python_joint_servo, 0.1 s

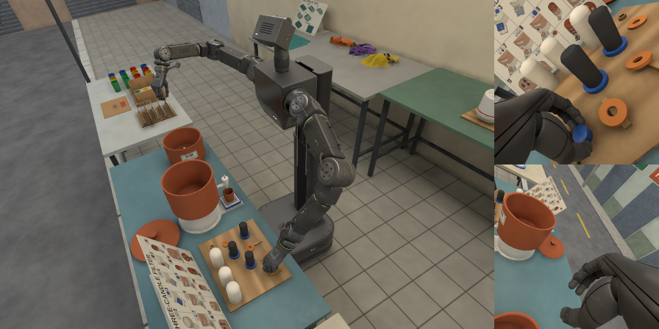R joints 119 71 -106 89 117 -69 -30, 524 -358 1183, 0 0 -100, 70 71 0, 24, tips 13 21 104, 20 58 105, 5 58 105, -8 34 56, -18 33 50. L joints 47 76 -105 86 -24 -12 120, 392 479 744, 0 0 -100, -100 -5 0, 22, tips 13 -22 104, 20 -57 105, 5 -58 105, -8 -34 55, -18 -33 49. Torso joints 782. Base. Camera 632 1046 1858, -25 -71 -66, -90 42 -11
right.servo_j([2.084, 1.245, -1.858, 1.549, 2.041, -1.205, -0.517])
right.gripper.move(0.024)
right.move_thumb(0.013, 0.021, 0.104)
right.move_index(0.020, 0.058, 0.105)
right.move_middle(0.005, 0.058, 0.105)
right.move_ring(-0.008, 0.034, 0.056)
right.move_little(-0.018, 0.033, 0.050)
left.servo_j([0.823, 1.333, -1.841, 1.497, -0.420, -0.213, 2.090])
left.gripper.move(0.022)
left.move_thumb(0.013, -0.022, 0.104)
left.move_index(0.020, -0.057, 0.105)
left.move_middle(0.005, -0.058, 0.105)
left.move_ring(-0.008, -0.034, 0.055)
left.move_little(-0.018, -0.033, 0.049)
torso.move(0.782)
base.move(0.000, 0.000, 0.000)

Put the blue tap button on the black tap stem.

right.move_thumb(0.012, 0.020, 0.104)
right.move_middle(0.006, 0.058, 0.105)
right.move_ring(-0.009, 0.034, 0.055)
left.gripper.move(0.017)
left.move_thumb(0.013, -0.023, 0.104)
left.move_index(0.020, -0.054, 0.105)
left.move_middle(0.005, -0.053, 0.105)
left.move_ring(-0.008, -0.034, 0.056)
left.move_little(-0.017, -0.033, 0.050)
